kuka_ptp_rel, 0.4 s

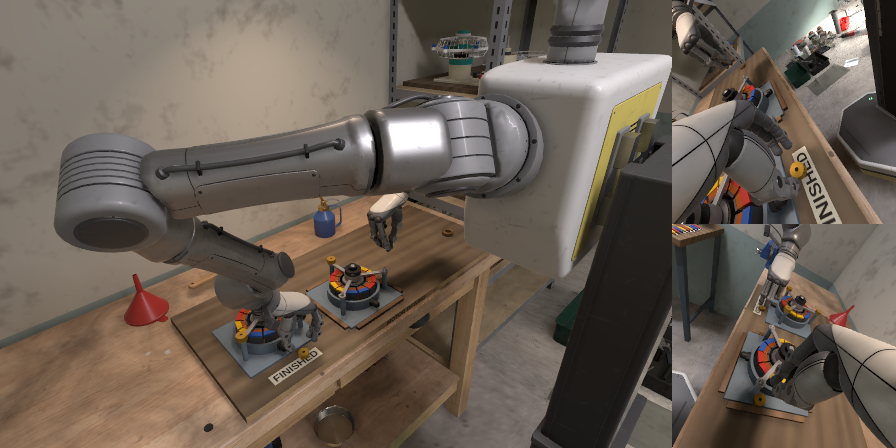R joints 63 55 -98 131 41 -33 34, 427 -48 151, -11 3 -99, 27 96 0, 0, tips 18 45 134, 26 56 136, 7 54 135, -11 44 65. L joints 64 77 -115 126 91 -12 -49, 382 289 68, 0 -1 -100, 0 100 -1, 39, tips 14 -23 134, 25 -78 135, 7 -78 136, -11 -43 71. Torso joints 934. Base. Camera -173 654 709, 67 -58 -47, -67 -74 -4

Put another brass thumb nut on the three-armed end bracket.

R: PTP_REL {A1 -16.91, A2 -1.56, A3 10.43, A4 -0.51, A5 -17.92, A6 -12.01, A7 22.50}
L: PTP_REL {A1 -0.09, A2 -0.07, A3 0.05, A4 -0.15, A5 0.36, A6 0.03, A7 -0.38}
L: GRIP(38.8)
